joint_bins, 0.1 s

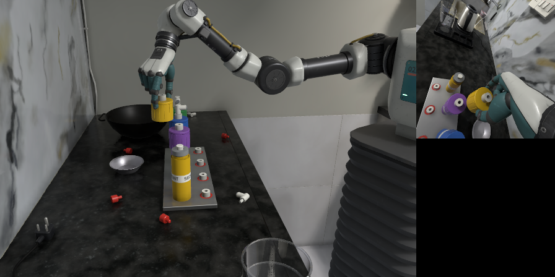R joints 78 20 55 36 -103 -39, 656 -346 254, 1 -1 -100, 79 62 0, 34, tips 15 14 124, 15 81 125, 7 45 63, -10 42 56, -22 41 51. Torso joints 323. Base. Camera 991 489 503, -46 -81 -37, -87 50 0

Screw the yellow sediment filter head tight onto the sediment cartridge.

128 128 128 128 128 128 49 128 128 128 128 128 128 128 128 128 128 128 128 128 128 128 128 134 151 123
